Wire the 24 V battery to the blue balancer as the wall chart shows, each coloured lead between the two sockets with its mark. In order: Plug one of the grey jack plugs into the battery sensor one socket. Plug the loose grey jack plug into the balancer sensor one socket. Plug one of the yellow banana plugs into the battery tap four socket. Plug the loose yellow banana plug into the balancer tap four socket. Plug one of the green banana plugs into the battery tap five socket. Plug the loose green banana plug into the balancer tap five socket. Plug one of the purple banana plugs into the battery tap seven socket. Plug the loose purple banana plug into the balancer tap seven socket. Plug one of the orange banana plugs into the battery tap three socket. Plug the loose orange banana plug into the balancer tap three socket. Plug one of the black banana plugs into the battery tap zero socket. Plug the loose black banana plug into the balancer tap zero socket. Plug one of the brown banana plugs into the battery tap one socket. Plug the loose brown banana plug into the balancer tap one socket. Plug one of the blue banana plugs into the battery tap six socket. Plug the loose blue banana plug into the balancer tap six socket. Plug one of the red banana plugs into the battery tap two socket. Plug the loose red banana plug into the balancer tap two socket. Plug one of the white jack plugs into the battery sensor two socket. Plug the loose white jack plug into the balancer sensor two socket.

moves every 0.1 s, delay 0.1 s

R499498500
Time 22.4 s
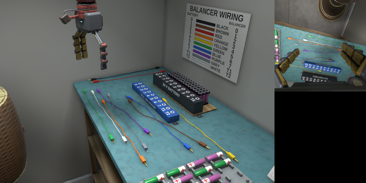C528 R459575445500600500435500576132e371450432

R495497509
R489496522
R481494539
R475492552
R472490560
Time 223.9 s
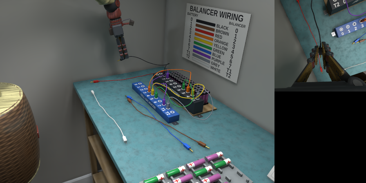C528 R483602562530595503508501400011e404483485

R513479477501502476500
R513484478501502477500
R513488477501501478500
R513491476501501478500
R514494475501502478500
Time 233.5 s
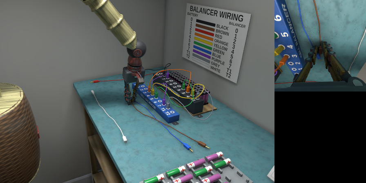C528 R491640499490597521409499459020e431497456

hold
hold
hold
hold
hold
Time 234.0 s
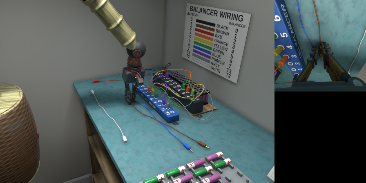C528 R491641499489597521409499459012e431497456

hold
hold
hold
hold
hold
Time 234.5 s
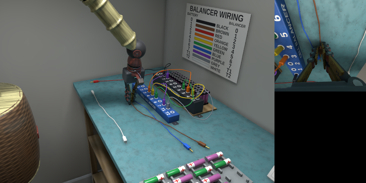C528 R491641499490597521409499459011e431497456

R500484499
R500467499499500499500
R501447500495498497500e480475500
R500439501489495495500e476472505
R502439502482491491500e475475514
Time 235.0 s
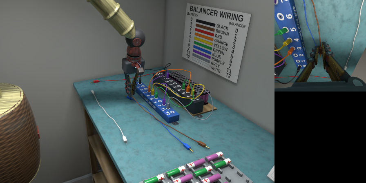C528 R492627499492598517410501457010e426490455

R506444503476488487500
R508454504474486485500
R509458505475485483500
R509461503476484481500
R509460502478483480500
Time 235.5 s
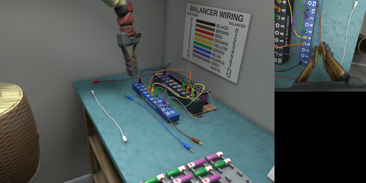C528 R496600501521595476424500435010e409478464

R510462501479483479500
R512464502480483477500
R515468505482483476500
R518472507484483475500
R522478510485483474500
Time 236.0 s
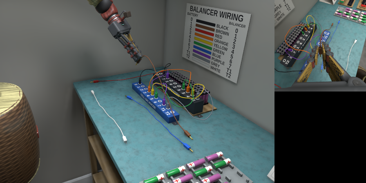C528 R502585503559571461444501417010e400476467

R525486512487482473500
R527494515489482473500
R527501516491482474500
R528508518493481476500
R530512519496479478500
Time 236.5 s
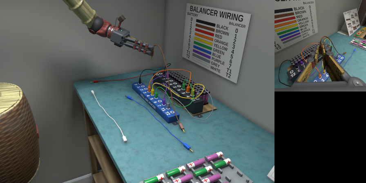C528 R517582511594526476475501403010e401490472

R535517521499476484500
R538521522500474490500
R539531521500475495500
R536543519500478499500
R526551513500484500500
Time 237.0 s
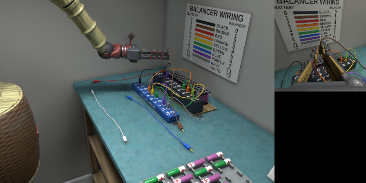C528 R536596523598510515515502401010e414508470

R515552507500490500500
R505540501
R501523499
R500511498
R500507498
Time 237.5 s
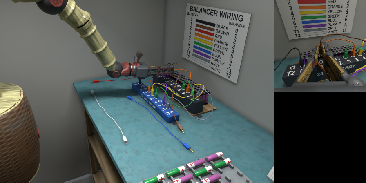C528 R540613525597510523523502403010e421521471

hold
hold
hold
hold
R499498499500500501500
R499498500498500505500
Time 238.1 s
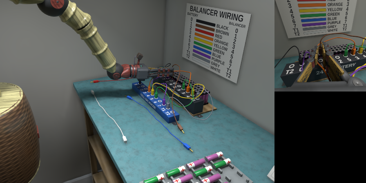C528 R540615525597510523523502403010e422523472

R499498500497500508500
R499499500498500506500
R499503499499500503500
R500505499
R501503499
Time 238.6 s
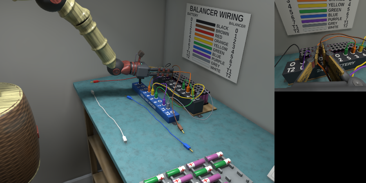C528 R540616525596519523523501403010e422519472

R500502498
R499500498
R498500498
hold
R499501499
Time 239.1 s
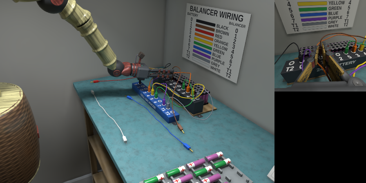C528 R540617525596518523523501403010e422521472

R499498499
hold
hold
hold
hold
